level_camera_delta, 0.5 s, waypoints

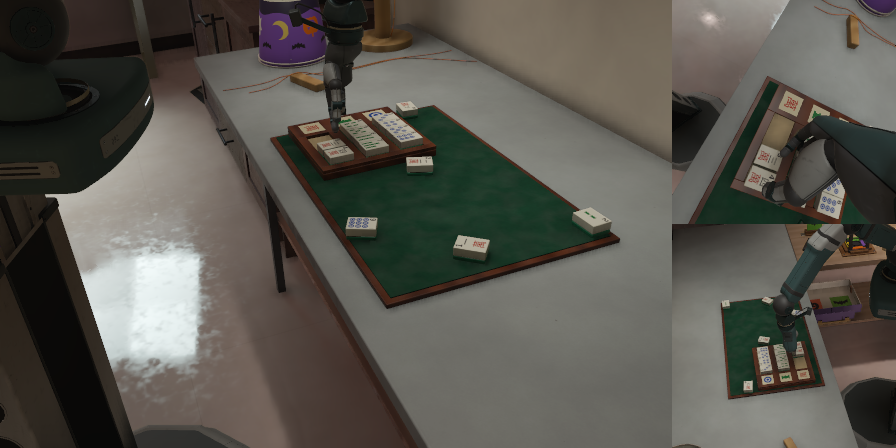R -26 455 1075, -3 76 -65, -8 64 76, 27, tips 15 18 124, 15 76 125, 7 44 70. Base. Camera 1412, -3 53 85, 100 6 0

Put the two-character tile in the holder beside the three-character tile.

R564492471529593472507t500495500i500505500m500500502 B500500500
